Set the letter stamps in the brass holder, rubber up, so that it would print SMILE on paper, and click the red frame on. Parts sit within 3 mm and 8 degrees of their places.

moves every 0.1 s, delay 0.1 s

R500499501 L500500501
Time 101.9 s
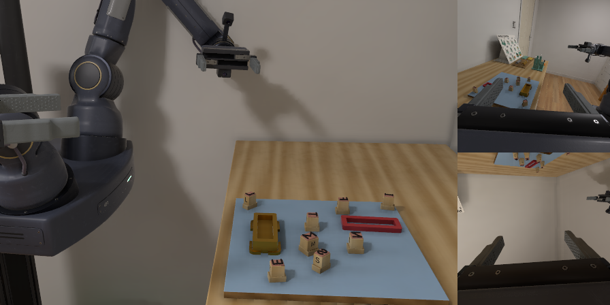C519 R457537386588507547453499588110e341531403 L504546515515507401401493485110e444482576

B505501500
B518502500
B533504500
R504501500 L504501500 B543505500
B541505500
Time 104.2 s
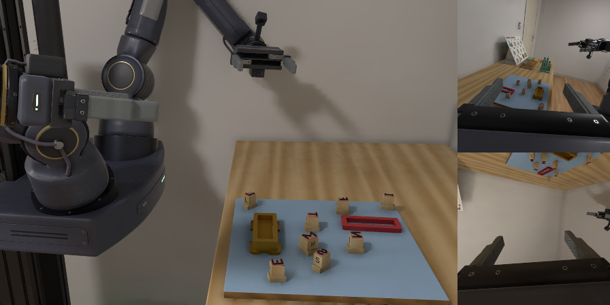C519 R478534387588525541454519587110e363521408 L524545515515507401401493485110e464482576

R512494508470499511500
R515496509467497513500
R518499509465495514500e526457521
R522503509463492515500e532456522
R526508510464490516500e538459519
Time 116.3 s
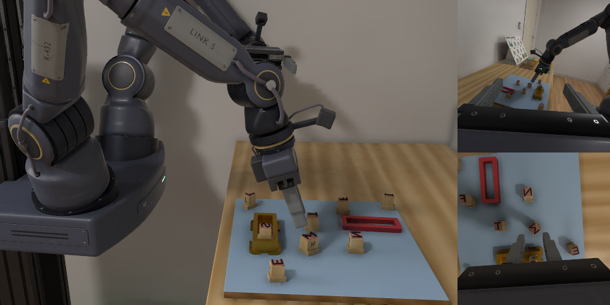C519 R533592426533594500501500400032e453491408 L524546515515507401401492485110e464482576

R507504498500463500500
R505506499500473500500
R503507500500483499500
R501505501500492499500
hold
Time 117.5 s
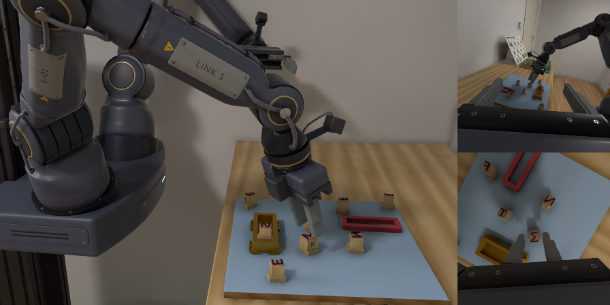C519 R536597426529594517550500413032e455501396 L524546515515507401401492485110e464482576

R499515500
R499509501
hold
hold
R499499500500500500481
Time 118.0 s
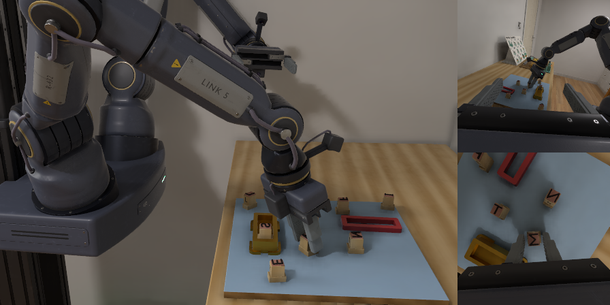C519 R536603426529594517551500414032e458504395 L524546515515507401401492485110e464482576

hold
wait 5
R499499500500500500493
hold
R500499500500500500504
hold
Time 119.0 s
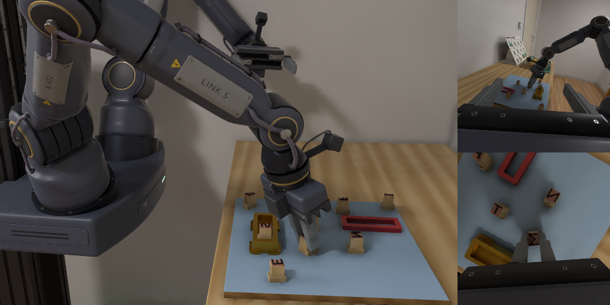C519 R536603426528594517551500414019e458504395 L524546515515507401401492485110e464482576

hold
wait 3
R499489500
R498477500500501500500
R497468501500508500500e486484509
R496468503500516500500e486480515
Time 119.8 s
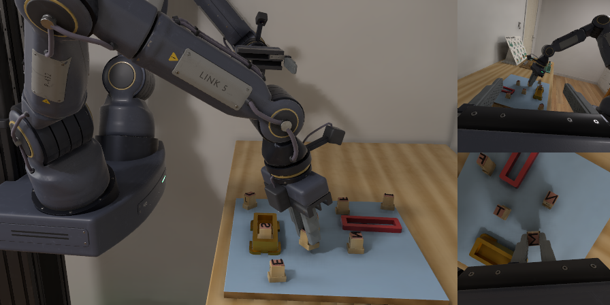C519 R536598425528594517550500414019e456501396 L524546515515507401401492485110e464482576

R494477505499528500500e490476523
R491489507499538500500
R490496508500542500500
R489498507500543500500
R488499506500544500500
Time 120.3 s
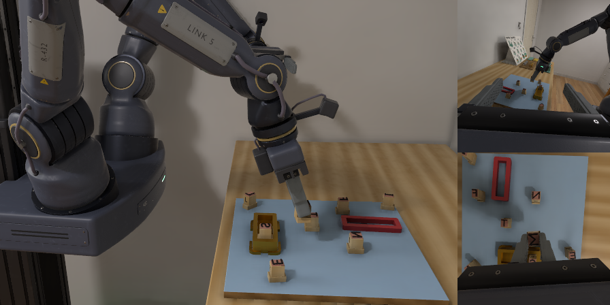C519 R533589428533594500499500400019e451490408 L524546515515507401401492485110e464482576

R487499507500545500500
R486499507500544500500
R486499508500545500500e514500514
R486499508500544500500e515502511
R486499508500544500500
